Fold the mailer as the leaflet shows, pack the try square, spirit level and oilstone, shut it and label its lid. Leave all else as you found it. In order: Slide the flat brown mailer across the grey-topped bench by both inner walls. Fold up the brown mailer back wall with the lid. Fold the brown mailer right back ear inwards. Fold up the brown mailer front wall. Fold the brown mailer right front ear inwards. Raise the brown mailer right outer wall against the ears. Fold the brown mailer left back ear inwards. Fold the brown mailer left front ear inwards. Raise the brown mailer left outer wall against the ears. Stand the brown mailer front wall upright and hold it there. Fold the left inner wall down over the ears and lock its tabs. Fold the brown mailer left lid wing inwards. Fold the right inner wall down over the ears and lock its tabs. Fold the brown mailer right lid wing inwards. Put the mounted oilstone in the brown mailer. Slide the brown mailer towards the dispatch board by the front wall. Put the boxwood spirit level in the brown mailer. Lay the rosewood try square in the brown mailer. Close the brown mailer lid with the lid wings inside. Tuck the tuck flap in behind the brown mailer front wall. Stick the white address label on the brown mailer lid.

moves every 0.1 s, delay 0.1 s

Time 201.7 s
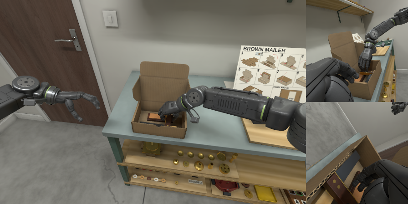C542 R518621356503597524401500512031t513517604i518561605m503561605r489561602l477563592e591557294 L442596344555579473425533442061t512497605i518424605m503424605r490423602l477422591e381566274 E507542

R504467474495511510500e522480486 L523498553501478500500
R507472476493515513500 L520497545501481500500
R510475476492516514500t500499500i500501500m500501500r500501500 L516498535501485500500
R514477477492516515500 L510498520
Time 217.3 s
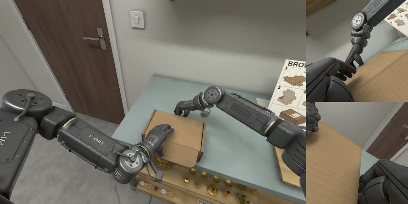C542 R531626360483598492415490552000t512536604i518542606m503543605r490542602l477544592e594578288 L513620324545579542464559428081t512512602i518408603m503408604r489407601l476409584e417572308 E507542

L499512502517503490500m500499499e488542479
L500512502517503490500t499499500i500503501m500503501r500503502l500504502e490537480
L500510503515504491500t499497502i500504502m500504502r500504502e494528484
Rt500503499 L501508507515504491500t498498502
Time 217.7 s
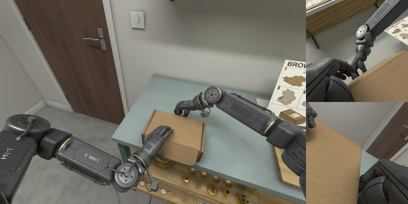C542 R531626361483598492415490552000t512536604i518542605m503543605r490542602l477544592e594578289 L513621324554565553469575441081t515513601i518409603m503408604r489407601l477411585e413584302 E507542

R500503499500499500500 L503507511514505492500
Ri500499500 L505507513514504492500t496497502i500503501m500503501r500503500l500501501
L506502514508501496500t494495502m500503500r500503500
L508497515502498500500t493492503m500503500
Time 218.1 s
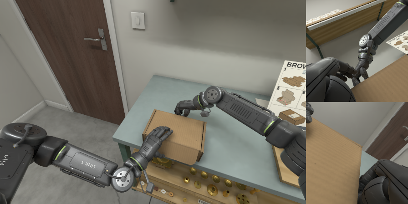C542 R531626362484598493415489552000t511535604i518542605m503543605r490542602l477544592e594578290 L513620325562554556471583452081t521517601i518412605m503411605r489411602l476413586e412585301 E507542

L508490516497496504500t492491503r500501500l500501501
L508485514495495505500t495486505i500502501m500502500e507487510
Rt501506498i500497499 L506481512493495506500t493485506e507481512
Rt502514495i500492497m500498499 L504479508490495507500t495488505i501500500m500499500r500499500
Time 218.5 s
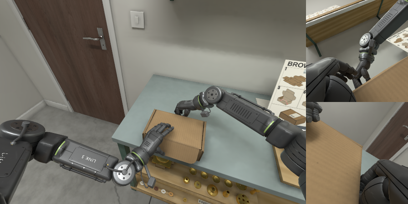C542 R531627360483598492415490552000t511536604i518543606m503543605r490542602l477544592e593578288 L514617327557562553469577444081t520520600i517414605m503414605r489413602l476414587e412580302 E507542

Rt503520491i499488495m501496498 L504479508488496508500t495490504i500498499m500498500l500499500
L504479508487496509500t494492503r500499500
L504479508486496510500t494490503m500499500
Rt503514494i497490496m500496498 L504481508486496510500t494490503i500499499m500503500r500502500l500502501
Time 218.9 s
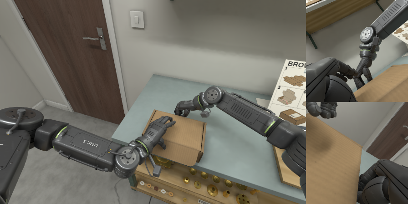C542 R531627360484598493415490552000t512541602i520541605m504543605r490542602l477544592e594578288 L515611330549575545465564432081t517517601i517416606m503413605r489412602l477414587e414571306 E507542

Rt503514494 L504486508489498508500t497491503i500502500m500505500r500505500l500504502
Rt503513494 L503493509493500505500t499493501i500501499m500505500
Rt504516493i499489496 L503498509496501503500t500493501i500499499m500504500r500505500e506487504
Rt503508497i500494498m500497499 L503501510497501502500t500493500m500504500r500504500l499500500
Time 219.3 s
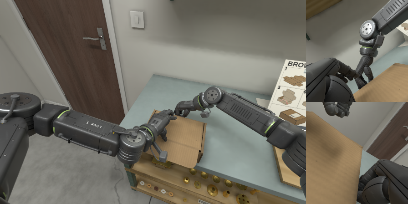C542 R531627360483598492415490551000t511541603i518541605m503544605r490542602l477544592e594578288 L516607333541584536461551424074t513506604i517420607m503418605r489417602l477419590e416564309 E507542

Rt501498500i500499500m500499500 L503504509497500502500t499498500
Ri499501500 L503506508497500503500t499493501i500493498m500501500r500503500l500501500
Rm500499500 L503508507496500503500t499487502i500497499m500501500
Rt501502499 L503509506496500503500r500501500
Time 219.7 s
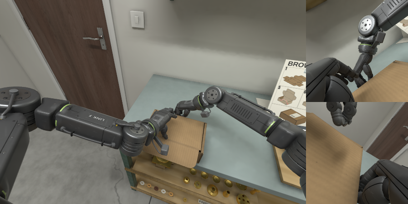C542 R531627360484598493415490552000t510538603i518540605m503544605r490542602l477544592e594578288 L517608335538587532459547422078t514510603i517419607m504420605r490421602l477422591e418561310 E507542

L502508504
Rm500499499 L501507502l499497499
L500508500502500499500
Rt501502499 L500509500503500498500
